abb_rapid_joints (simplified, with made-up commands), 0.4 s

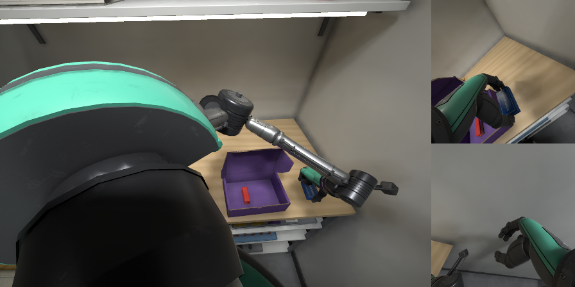R joints 116 13 -92 101 72 -115 119, 445 -7 475, 19 -10 -98, 74 -64 21, 31, tips 15 24 124, 24 70 126, 6 70 125, -10 40 66, -21 39 59. L joints 67 33 -92 98 37 -99 125, 471 149 129, 1 0 -100, -55 -83 -1, 62, tips 15 -7 124, 23 -85 126, 6 -85 125, -10 -42 56, -22 -42 51. Torso joints 406. Base. Head 60 45. Camera 46 69 647, 35 61 -71, 86 -50 -1
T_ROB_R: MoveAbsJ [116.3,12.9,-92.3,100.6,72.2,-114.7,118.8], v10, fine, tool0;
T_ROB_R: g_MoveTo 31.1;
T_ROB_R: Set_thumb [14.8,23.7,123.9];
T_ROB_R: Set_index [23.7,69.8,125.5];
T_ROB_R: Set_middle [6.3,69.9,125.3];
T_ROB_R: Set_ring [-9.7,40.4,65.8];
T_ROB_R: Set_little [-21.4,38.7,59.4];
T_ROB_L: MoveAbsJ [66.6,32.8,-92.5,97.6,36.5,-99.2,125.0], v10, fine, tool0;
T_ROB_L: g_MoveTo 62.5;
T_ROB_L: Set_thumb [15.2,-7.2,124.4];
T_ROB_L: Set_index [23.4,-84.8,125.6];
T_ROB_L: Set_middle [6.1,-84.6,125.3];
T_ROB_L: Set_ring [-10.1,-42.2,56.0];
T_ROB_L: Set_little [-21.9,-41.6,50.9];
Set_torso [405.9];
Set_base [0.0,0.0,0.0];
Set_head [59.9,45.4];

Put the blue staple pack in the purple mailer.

T_ROB_R: MoveAbsJ [116.2,13.0,-92.3,100.6,72.2,-114.6,118.8], v10, fine, tool0;
T_ROB_R: g_MoveTo 30.9;
T_ROB_R: Set_thumb [14.9,23.5,123.9];
T_ROB_R: Set_index [23.7,68.9,125.1];
T_ROB_R: Set_middle [6.0,69.4,125.3];
T_ROB_R: Set_ring [-9.7,40.4,65.9];
T_ROB_R: Set_little [-21.2,38.8,59.4];
T_ROB_L: MoveAbsJ [62.0,44.6,-93.6,112.4,35.6,-103.5,135.3], v300, fine, tool0;
T_ROB_L: g_MoveTo 47.5;
T_ROB_L: Set_thumb [15.0,-22.1,123.9];
T_ROB_L: Set_index [22.8,-77.5,125.5];
T_ROB_L: Set_middle [6.1,-76.6,124.3];
T_ROB_L: Set_ring [-10.2,-42.4,55.9];
T_ROB_L: Set_little [-21.2,-40.8,51.6];
